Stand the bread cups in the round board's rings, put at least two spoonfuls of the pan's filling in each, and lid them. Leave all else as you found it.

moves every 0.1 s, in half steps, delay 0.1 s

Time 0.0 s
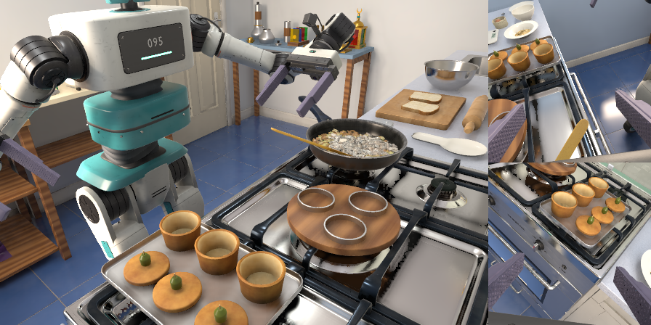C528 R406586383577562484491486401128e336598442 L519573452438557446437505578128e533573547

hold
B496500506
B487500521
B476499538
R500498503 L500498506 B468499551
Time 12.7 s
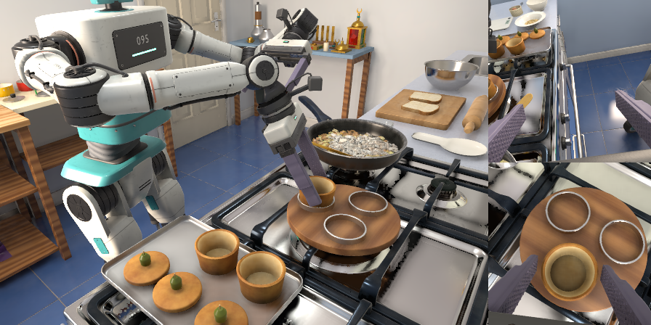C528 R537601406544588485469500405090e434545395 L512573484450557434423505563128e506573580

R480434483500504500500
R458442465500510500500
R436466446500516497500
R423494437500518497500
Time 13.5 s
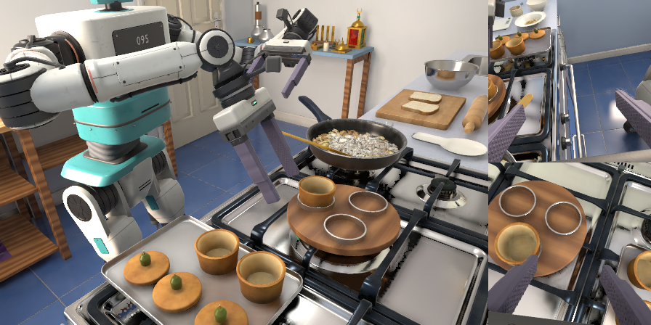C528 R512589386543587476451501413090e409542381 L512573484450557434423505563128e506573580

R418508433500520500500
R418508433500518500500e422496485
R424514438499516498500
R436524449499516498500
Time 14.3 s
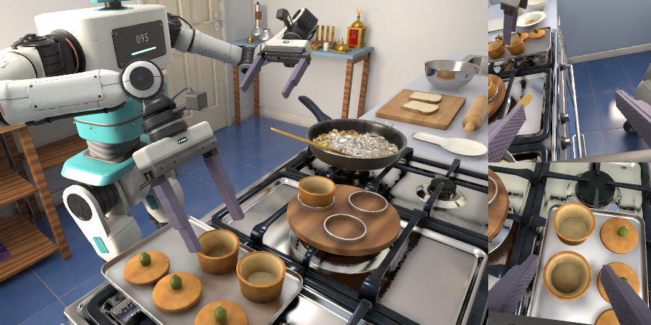C528 R488597366539586467435501424090e387544377 L512573484450557434422505563128e506572580

R500500500
hold
R500502500500500500497
R500516500498502501496
R500530500
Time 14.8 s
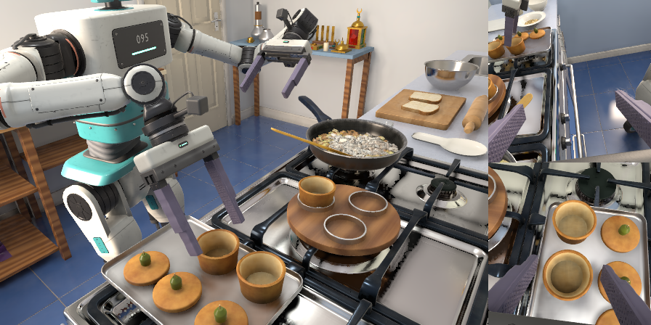C528 R488598366539586467435501424090e387544377 L512573484450557434423505563128e506572580

R501532502
R501526502
R500514500500498500497
hold
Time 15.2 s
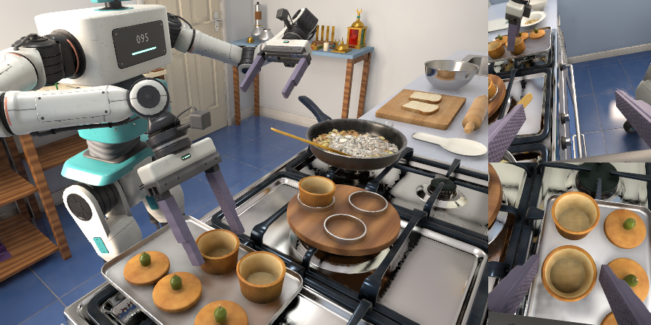C528 R488604366538586466434500425083e388546377 L512573484450557434423505563128e506572580

R500502500501500502497
R500500500
R500498500500500500497
hold
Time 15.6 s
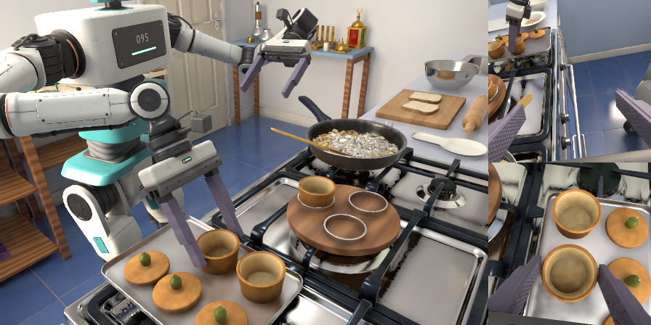C528 R488605366538586467435500424077e388546377 L512573484450557434423505563128e506572580

R500500500500500500497
hold
hold
hold
hold
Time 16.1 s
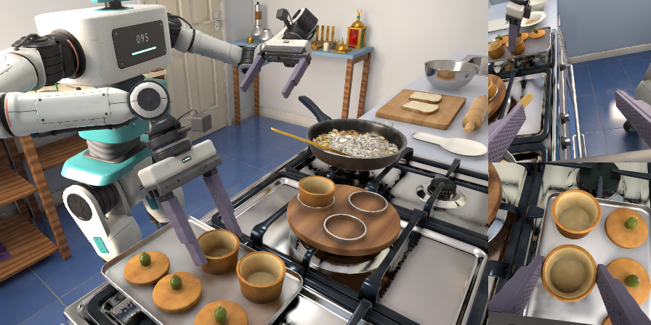C528 R488604366538586467435500424075e388546377 L512573484450557434423505563128e506572580

R500474500
R503446500
R519424504500498500500
R543422511500494500500
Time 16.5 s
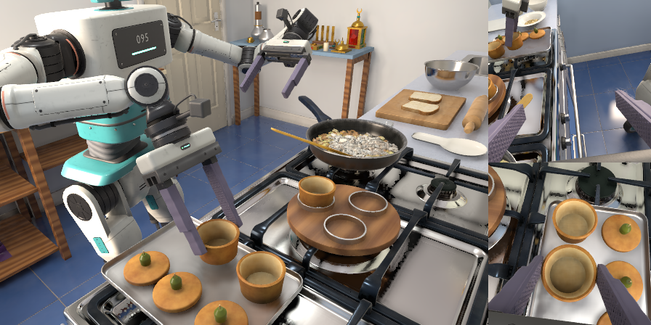C528 R488597366538586467435500424075e388544377 L512573484450557434423505563128e506572580

R572448517500490500500e569480507 Le500502500
R594480525500488500500e583486514
R607496527499486498500
R607500527499486498500
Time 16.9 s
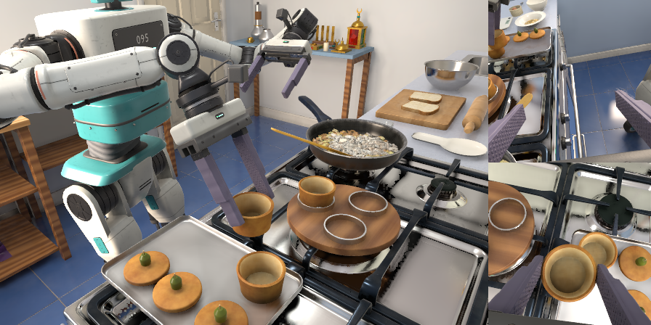C528 R508588371541587471442500419075e407540380 L512573484450557434422505563128e506572580

R607502527499484498500
R607500527499484498500
R608500526499486498500
R606502526499486498500
